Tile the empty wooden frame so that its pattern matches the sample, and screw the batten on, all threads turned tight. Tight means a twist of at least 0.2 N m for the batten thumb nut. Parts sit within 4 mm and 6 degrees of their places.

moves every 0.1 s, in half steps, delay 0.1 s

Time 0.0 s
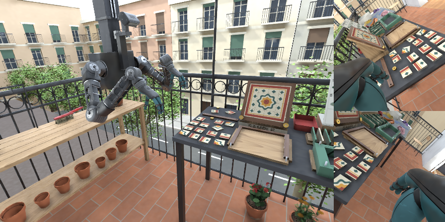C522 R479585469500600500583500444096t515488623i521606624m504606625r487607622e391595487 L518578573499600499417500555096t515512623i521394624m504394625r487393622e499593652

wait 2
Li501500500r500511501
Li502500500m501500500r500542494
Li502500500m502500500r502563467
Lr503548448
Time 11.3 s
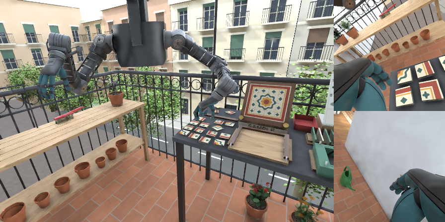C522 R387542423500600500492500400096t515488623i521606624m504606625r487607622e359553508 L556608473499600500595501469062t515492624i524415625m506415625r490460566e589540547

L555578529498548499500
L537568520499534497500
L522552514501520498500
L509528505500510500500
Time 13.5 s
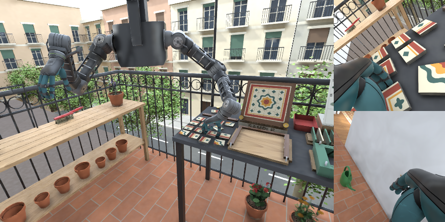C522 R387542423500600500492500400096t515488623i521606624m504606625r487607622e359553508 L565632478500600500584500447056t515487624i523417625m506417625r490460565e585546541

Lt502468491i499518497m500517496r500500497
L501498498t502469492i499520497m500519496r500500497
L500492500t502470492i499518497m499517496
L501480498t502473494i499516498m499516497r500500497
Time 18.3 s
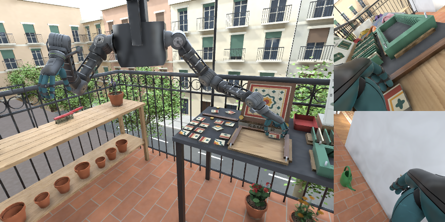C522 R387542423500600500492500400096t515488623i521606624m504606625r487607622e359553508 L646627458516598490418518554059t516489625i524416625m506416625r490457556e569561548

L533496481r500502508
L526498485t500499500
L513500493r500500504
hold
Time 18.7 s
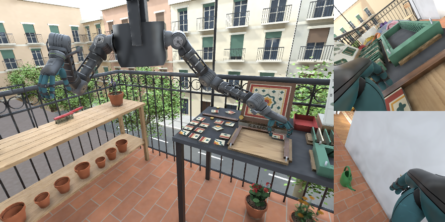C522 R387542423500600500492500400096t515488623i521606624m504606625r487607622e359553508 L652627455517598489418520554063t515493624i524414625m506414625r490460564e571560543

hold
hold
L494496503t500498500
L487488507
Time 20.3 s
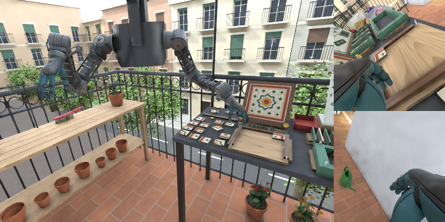C522 R387542423500600500492500400096t515488623i521606624m504606625r487607622e359553508 L599620490500600500421500561063t515492624i524414625m506414625r490460566e547556590

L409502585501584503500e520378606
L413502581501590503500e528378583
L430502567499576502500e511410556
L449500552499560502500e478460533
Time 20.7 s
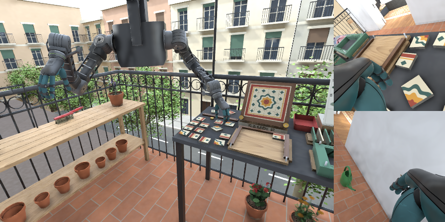C522 R387542423500600500492500400096t515488623i521606624m504606625r487607622e359553508 L582620507501600501467499594063t515492624i524414625m506414625r490460566e549534607

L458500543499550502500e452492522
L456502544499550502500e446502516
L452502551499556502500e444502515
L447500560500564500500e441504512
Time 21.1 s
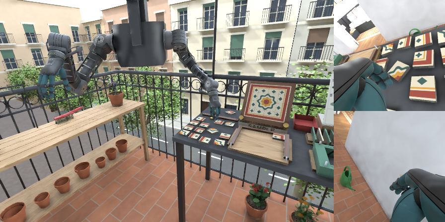C522 R387542423500600500492500400096t515488623i521606624m504606625r487607622e359553508 L573620517500600500503500600063t515492624i524414625m506414625r490460566e538533612

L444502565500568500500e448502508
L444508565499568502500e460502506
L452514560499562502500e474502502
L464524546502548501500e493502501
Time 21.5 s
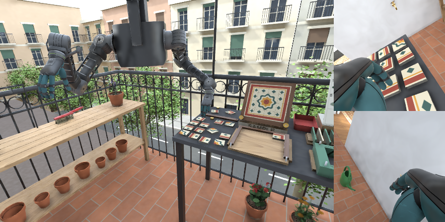C522 R387542423500600500492500400096t515488623i521606624m504606625r487607622e359553508 L562621530500600499548501588063t515492624i524414625m506414625r490460566e529533613

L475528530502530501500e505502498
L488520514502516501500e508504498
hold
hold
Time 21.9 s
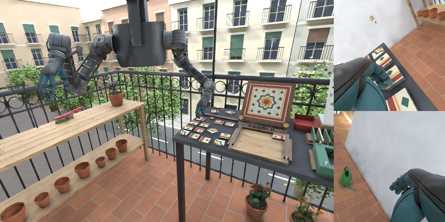C522 R387542423500600500492500400096t515488623i521606624m504606625r487607622e359553508 L558625534500600500560500580063t515492624i524414625m506414625r490460566e529533613

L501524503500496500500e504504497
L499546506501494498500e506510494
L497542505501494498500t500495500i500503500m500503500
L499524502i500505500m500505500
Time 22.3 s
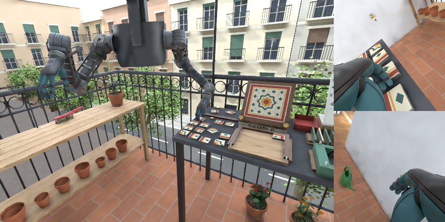C522 R387542423500600500492500400096t515488623i521606624m504606625r487607622e359553508 L558632535500600500557500582059t515490625i524416625m506416625r490460566e530535612

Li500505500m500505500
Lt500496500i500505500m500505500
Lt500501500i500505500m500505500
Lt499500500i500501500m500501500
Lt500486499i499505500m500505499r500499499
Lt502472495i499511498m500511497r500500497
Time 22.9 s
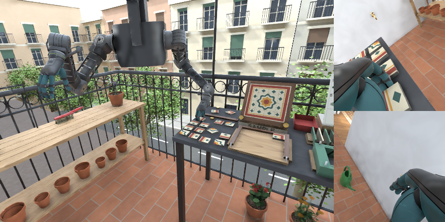C522 R387542423500600500492500400096t515488623i521606624m504606625r487607622e359553508 L558632534500600500557500582053t515489625i524420625m506421625r490460566e530536612

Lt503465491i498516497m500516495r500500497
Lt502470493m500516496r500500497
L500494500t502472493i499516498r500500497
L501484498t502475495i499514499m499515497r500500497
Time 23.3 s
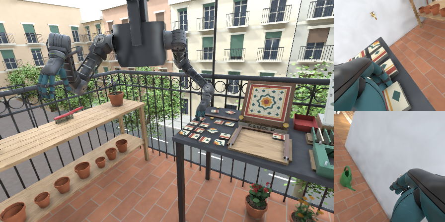C522 R387542423500600500492500400096t515488623i521606624m504606625r487607622e359553508 L558632535500600500557500582049t515485624i523421625m507421625r490460562e530535612

L505466496500498500500t501478496i499512499m499512498r500499497
L509454487500494500500t501481497i499510499m500510498r500499497e493488508
L524450468500482500500t501484498i500508499m500509498r500499497e497498501
L541456445500470500500t500486498i500507499m500508498r500499498
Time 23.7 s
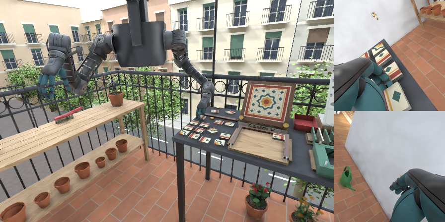C522 R387542423500600500492500400096t515488623i521606624m504606625r487607622e359553508 L559625533500600500555499584050t515486625i524421626m506421625r490459558e529533613

L562470420500456500500t500487498
L575482404500446500500r500499499
L582492399500442500500t501484498r500499499
L585496401498442499500t501482497i499508499m500509498e534562446
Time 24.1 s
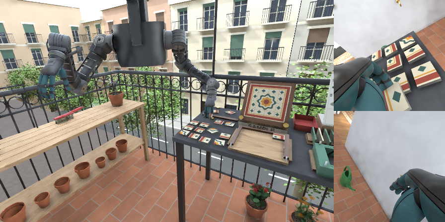C522 R387542423500600500492500400096t515488623i521606624m504606625r487607622e359553508 L572620516500600501525499597050t515487624i524421625m506421625r490458556e534543606

L591500406498442499500t501481497
L595500408498440499500
L596500411501440498500e547550430
L598500412501440498500e561536429
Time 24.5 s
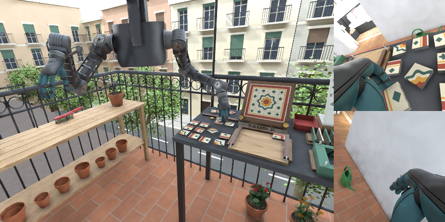C522 R387542423500600500492500400096t515488623i521606624m504606625r487607622e359553508 L591620497499600500483500599050t515486624i524421625m507421625r490457556e542556592

L604498417499442497500e545546413
L604498420499440497500e521558393
L605500423501440498500e515554379
L608500426501442498500
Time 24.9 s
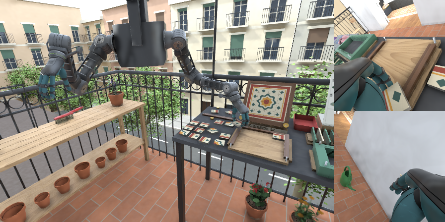C522 R387542423500600500492500400096t515488623i521606624m504606625r487607622e359553508 L612620480499600500445500583050t515486624i524421625m507421625r490457556e550566571

L599502438501448498500
L584504450502456496500
L559508466502468496500
L538510480501480498500
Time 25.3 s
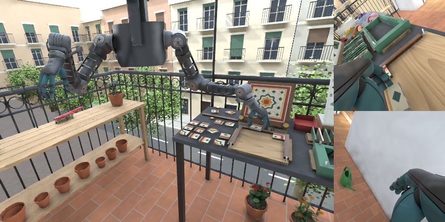C522 R387542423500600500492500400096t515488623i521606624m504606625r487607622e359553508 L631620467499600500420499559050t515486624i524421625m507421625r490457556e554569550

L518508492
hold
L500500500
hold
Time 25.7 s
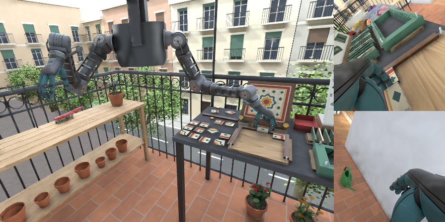C522 R387542423500600500492500400096t515488623i521606624m504606625r487607622e359553508 L634621465499600500416500555050t515486624i524421625m507421625r490457556e555569548

L500504500
L504518497499500497500
L506534494497500496500
L504534497
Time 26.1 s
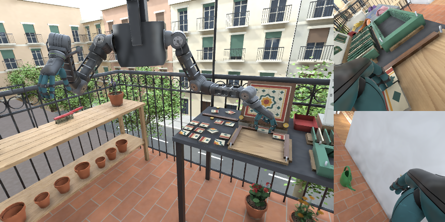C522 R387542423500600500492500400096t515488623i521606624m504606625r487607622e359553508 L635625465501600499416501555050t515486624i524421625m507421625r490457556e554569547

L504526502
L505516507t502482498m499509498
L507508508
L504504505
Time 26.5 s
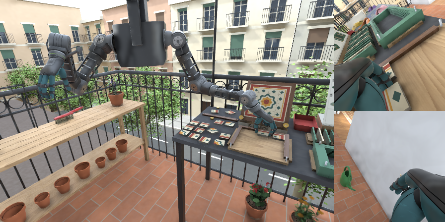C522 R387542423500600500492500400096t515488623i521606624m504606625r487607622e359553508 L636628466501600499416502555050t516486625i524421625m506421625r490457556e554569546

L503504504t501486498i500506499m500507498
L501502503499500497500t500495500i500502500m500502500
L499498502496500491500t499501500i500499500m500499500
L494494499488498480500t499503500i500497500m500497500
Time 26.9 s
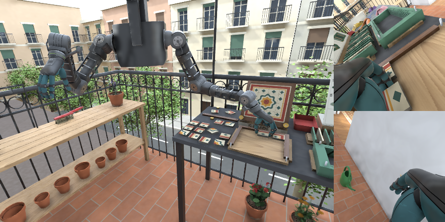C522 R387542423500600500492500400096t515488623i521606624m504606625r487607622e359553508 L636629466504600497417505555052t516488625i524421626m506421625r490457556e553570547

L490490497481498472500t499505500i500495500m500495500
L503492490485500478500i500495500m500494500r500502504
L522496485t500504500m500496500r500501505
L533500481499500497500m500499500r500501505
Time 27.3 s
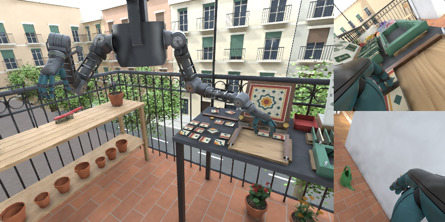C522 R387542423500600500492500400096t515488623i521606624m504606625r487607622e359553508 L638627463517598489418521554065t515495625i524415625m506414625r490458560e548572548

L526500485r500501506
L513500493t500498500r500501505
hold
Lt499497499
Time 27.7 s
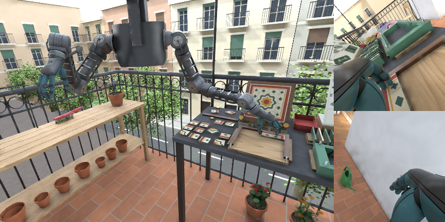C522 R387542423500600500492500400096t515488623i521606624m504606625r487607622e359553508 L641627462518598489418521553064t515494624i524415625m506415625r490459565e551571546

Lt499497499r500500501
Lt499496500
L496494503
L490488506
L481474510502506501500t500497500
L470464513503516504500t500499500
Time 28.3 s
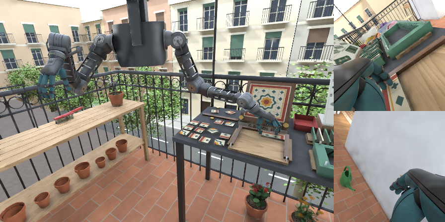C522 R387542423500600500492500400096t515488623i521606624m504606625r487607622e359553508 L639624463518598489419521555061t515490624i524415625m506415625r490460566e550571548

L446468525507534508500t500501500
L420482539509550512500
L400494551514564512500
L393500560516572513500
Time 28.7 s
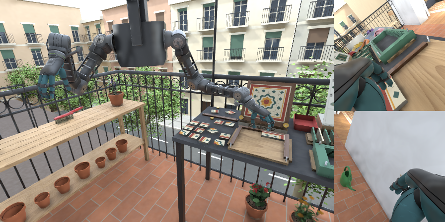C522 R387542423500600500492500400096t515488623i521606624m504606625r487607622e359553508 L627620469510599490434514574061t515491624i524415625m506415625r490460566e555564568

L393502567517576511500
L398502575517580511500
L405502583512584507500e550400577
L414500592504588505500e527414564
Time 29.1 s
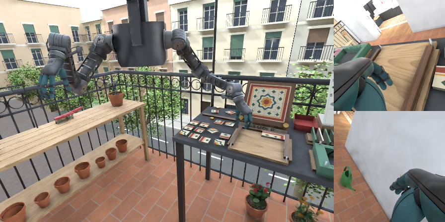C522 R387542423500600500492500400096t515488623i521606624m504606625r487607622e359553508 L605620483501600500482501598061t515491624i524415625m506415625r490460566e566545588

L425500601501588503500e489452553
L437500605499586502500e455496542
L447502610499588502500e436526529
L460502617501590503500e438532519
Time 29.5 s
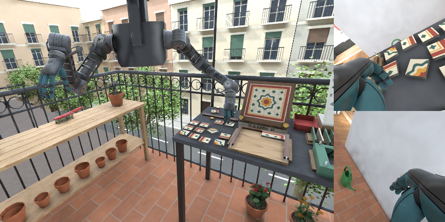C522 R387542423500600500492500400096t515488623i521606624m504606625r487607622e359553508 L590619504501600500542500591062t515491624i524415625m506415625r490460566e559541597

L475500623501590503500e448528508
L486500627501588503500e455524503
L496502630502584501500e469514504
L506504628502582501500e495488513
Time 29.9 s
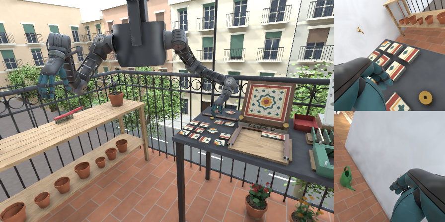C522 R387542423500600500492500400096t515488623i521606624m504606625r487607622e359553508 L585619529500600499587500549062t515491624i524415625m506415625r490460566e549545599

L518502628502578501500
L527500626502574501500
L530506614502564501500
L527514594502554501500
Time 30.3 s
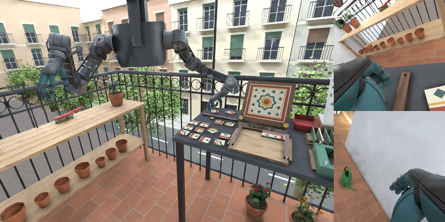C522 R387542423500600500492500400096t515488623i521606624m504606625r487607622e359553508 L589620555500600499600500497062t515491624i524415625m506415625r490460566e554536604

L521522566503538499500
L516528543503524499500
L508520523503512499500
hold
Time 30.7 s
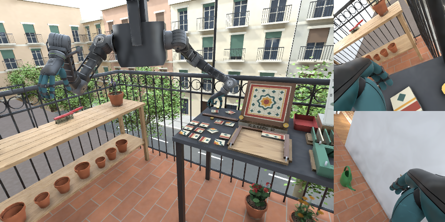C522 R387542423500600500492500400096t515488623i521606624m504606625r487607622e359553508 L593624568500600500596500472062t515491624i524415625m506415625r490460566e557533604

L500500500500500500500
hold
L500504500
L500524504500498500500
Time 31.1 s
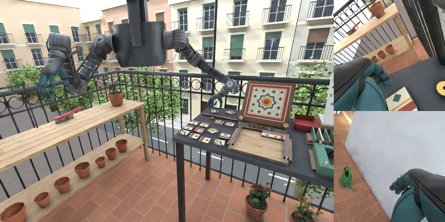C522 R387542423500600500492500400096t515488623i521606624m504606625r487607622e359553508 L593625568500600500596500472062t515491624i524415625m506415625r490460566e557533604

L499544506498496499500t500499500
L498542504t501495500i499502500m500502500r500500499
L499526502t500496500i500503500m500504500r500501500
L502510501t500495500i500505500m500505500
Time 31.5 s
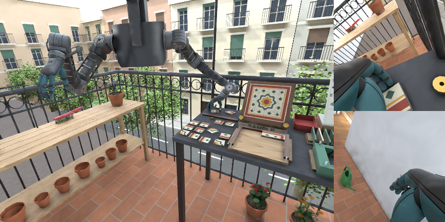C522 R387542423500600500492500400096t515488623i521606624m504606625r487607622e359553508 L593632569500600499596500473056t515488624i524417625m506417625r490460566e557536602

Lt500501500i500505500m500505500r500500501
Li500505500m500505500
Li500505500m500501500
Lt501495500i500502500m500502500
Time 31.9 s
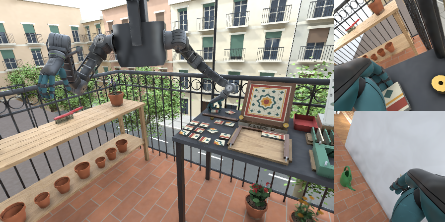C522 R387542423500600500492500400096t515488623i521606624m504606625r487607622e359553508 L593632569500600499596500473054t515489624i524420626m506420625r490460567e557536602

Lt501481498i499508499m500508498r500500497
Lt502469494i499514498m500514496
Lt503468492i498517497m499516495r500500497
L498496499t502470493m499517496r500500497
L498484499t502473494m499516496r500500497
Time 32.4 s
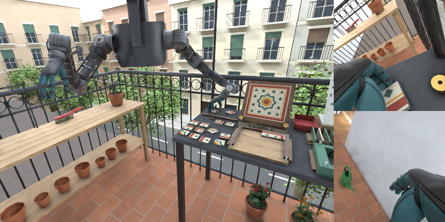C522 R387542423500600500492500400096t515488623i521606624m504606625r487607622e359553508 L593632569500600499596500473049t515485624i524421625m506421625r490460563e557536602

L497468494500498500500t502476495i499514498m500514497r500500497
L493454487500496500500t501479496i500511499m500511498r500499497
L481450465500490500500t501481497i500509499m500510498r500499497
L468456437500482500500t501483497i500508499m500509498r500499497
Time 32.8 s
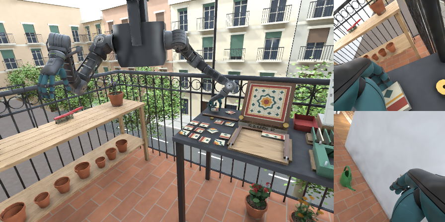C522 R387542423500600500492500400096t515488623i521606624m504606625r487607622e359553508 L591624565500600499597500477050t515486624i524421625m506421625r490459558e555533605

L457470407502474501500t500485498r500499498
L453482384500468500500t500486498i499508499m500508498
L457492370500464500500t500485498r500499499e492558464
L466496366500460500500t501483498m500509498r500499499
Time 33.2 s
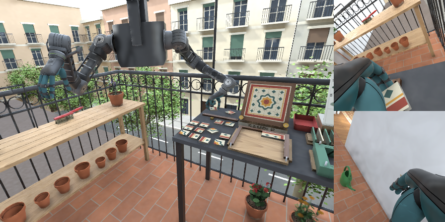C522 R387542423500600500492500400096t515488623i521606624m504606625r487607622e359553508 L583620547501600500600499494050t514486624i524421625m506421625r490458557e553540601

L480500364499458502500
L494498363499456502500
L514500364500454500500
L531500367498454499500t501482497i500509499
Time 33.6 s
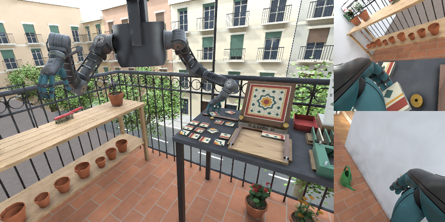C522 R387542423500600500492500400096t515488623i521606624m504606625r487607622e359553508 L580619518499600500597501525050t514486624i524421625m507421625r490457556e556553588

L549500372498454499500
L565498380498454499500
L580498389498456499500
L593498400498458499500
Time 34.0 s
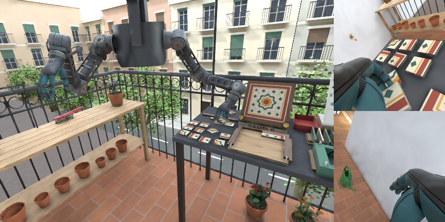C522 R387542423500600500492500400096t515488623i521606624m504606625r487607622e359553508 L590619492499600500584500555050t514486624i524421625m507421625r490457556e562559570

L604500408501460498500
L610500418501462498500
L605500432499466497500
L592502447499472497500
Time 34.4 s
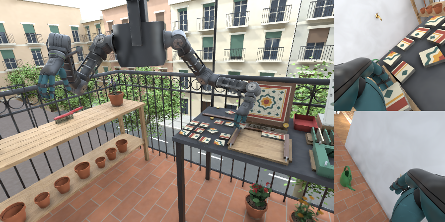C522 R387542423500600500492500400096t515488623i521606624m504606625r487607622e359553508 L611619474499600501565500576050t514486624i524421625m507421625r490457556e572558552

L568508466499482497500
L545510479499488497500
L523508492
hold
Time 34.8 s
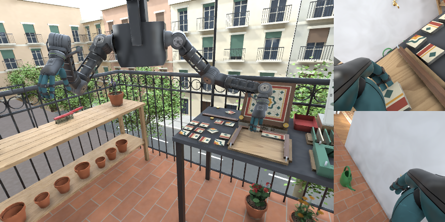C522 R387542423500600500492500400096t515488623i521606624m504606625r487607622e359553508 L624621467499600500555500583050t514486624i524421625m507421625r490457556e576555543

hold
hold
L500518500499498497500
L499536497500496496500
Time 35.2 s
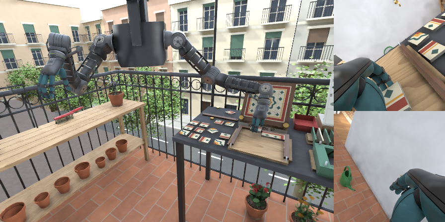C522 R387542423500600500492500400096t515488623i521606624m504606625r487607622e359553508 L625622467501600500555500584050t514486624i524421625m507421625r490457556e576556543

L499538497
L505526496
L510514494t502482497i499508499
L510508494
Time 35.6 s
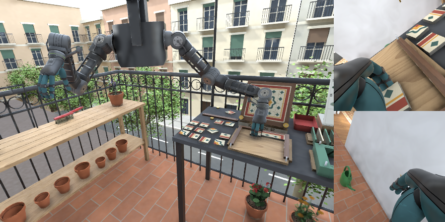C522 R387542423500600500492500400096t515488623i521606624m504606625r487607622e359553508 L625628466502600500554499584050t515486624i524421625m507421625r490457556e575556540

hold
L503504499t500487499i499507500m499507499
L501502498502500496500t500495500i500502500m500502500
L498498499507500495500t499501500i500499500m500499500
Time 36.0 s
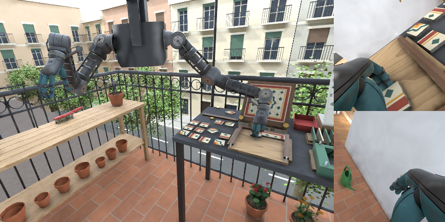C522 R387542423500600500492500400096t515488623i521606624m504606625r487607622e359553508 L626629466502600500554499584051t516487624i525421625m507421625r490457556e576556539

L494494499522500489500t499503500i500496500m500497500
L490488501532500483500t499504500i500495500m500495500
L498490512525500486500t500504500i500494500m500495500r500502504
L514496525i499497500r500501505
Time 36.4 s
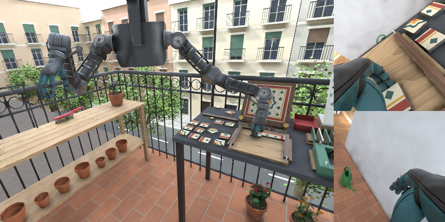C522 R387542423500600500492500400096t515488623i521606624m504606625r487607622e359553508 L625627467511598517553480582060t515491625i525416625m507416625r490458557e577555541

L521500529t500501500r500501505
L519500524m499500500r500501506
L509500512r500501505
hold
